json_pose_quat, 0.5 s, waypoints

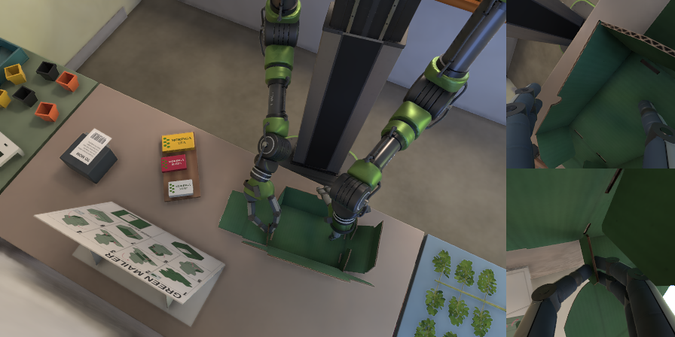R 519 -118 926, 73 46 -51, -38 89 26, 0, tips 0 -6 145, 12 9 146, -12 10 147. L 422 42 923, -36 -20 -91, 80 44 -41, 126, tips 0 75 146, 12 -74 147, -12 -73 147. Base. Camera 820 -75 1936, -42 -13 -90, -30 95 1
{"right": {"position": [0.519, -0.118, 0.926], "rotation": [0.448, -0.111, 0.862, 0.210], "gripper": 0.000, "thumb": [0.000, -0.006, 0.145], "index": [0.012, 0.009, 0.146], "middle": [-0.012, 0.010, 0.147]}, "left": {"position": [0.422, 0.042, 0.923], "rotation": [0.109, -0.496, -0.842, 0.182], "gripper": 0.126, "thumb": [0.000, 0.075, 0.146], "index": [0.012, -0.074, 0.147], "middle": [-0.012, -0.073, 0.147]}, "base": [0.000, 0.000, 0.000]}

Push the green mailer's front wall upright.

{"right": {"position": [0.518, -0.118, 0.922], "rotation": [0.444, -0.111, 0.864, 0.210], "thumb": [0.000, 0.005, 0.141], "index": [0.012, 0.002, 0.143], "middle": [-0.012, -0.003, 0.143]}, "left": {"position": [0.423, 0.032, 0.902], "rotation": [0.088, -0.440, -0.877, 0.170]}}
